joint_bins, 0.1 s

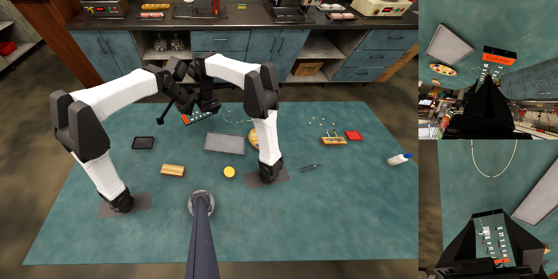R joints 30 30 72 77 88 -78, 426 -133 914, -1 4 -100, -95 -31 -1, 60. L joints 41 18 85 48 74 -25, 372 -9 952, 19 -52 -84, 94 33 0, 1. Camera -92 -13 1451, 53 -10 -84, -19 -98 0

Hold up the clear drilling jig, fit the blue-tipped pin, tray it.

128 128 128 128 128 128 168 128 128 128 127 129 130 0
